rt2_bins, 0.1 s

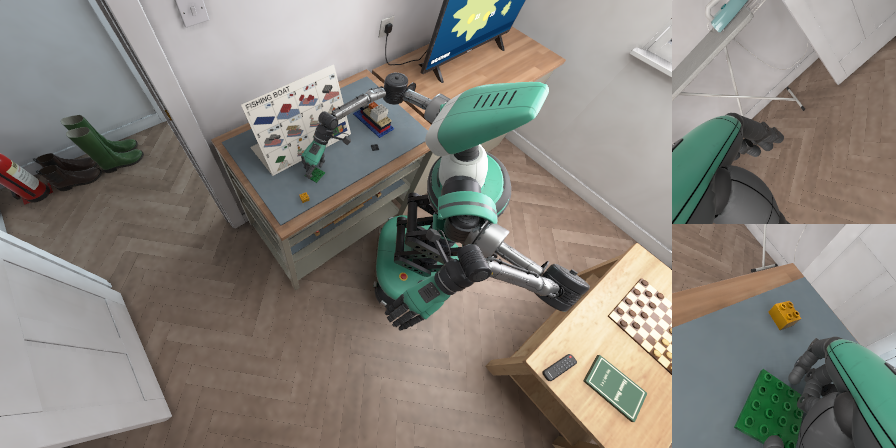R 603 -51 30, 1 1 -100, 42 91 2, 34, tips 15 13 110, 15 80 111, 6 43 74, -10 40 66, -21 39 60. L 245 500 265, 0 1 -100, -77 -64 0, 96, tips 15 12 123, 21 -106 124, 4 -106 125, -13 -107 122, -28 -104 102. Base. Camera 436 716 1054, 4 -46 -88, -99 -16 4

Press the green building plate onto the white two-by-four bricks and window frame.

0 128 128 126 128 128 128 163 128 128 128 128 128 128 128 128 128 128 128 128 128 128 128 128 128 128 128 128 128 0 128 128 128 128 128 128 128 128 128 128 128 128 128 128 128 128 128 128
